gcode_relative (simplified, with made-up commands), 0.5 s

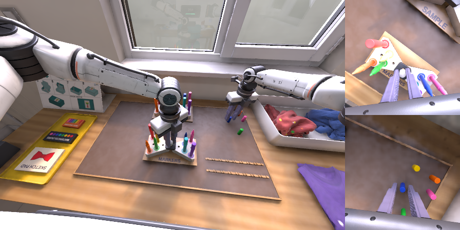R 610 -277 44, -1 0 -100, 24 -97 0, 32. L 401 39 87, -1 0 -100, 70 -72 0, 19. Base. Camera 149 7 528, 68 6 -73, 9 -100 0

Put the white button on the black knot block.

T1 G91 G1 X-0.3 Y-0.3 Z-7.2 A0.0 B0.0 C0.0 S6.9
T2 G91 G1 X0.0 Y0.0 Z-5.4 A0.0 B0.0 C0.0 S33.8
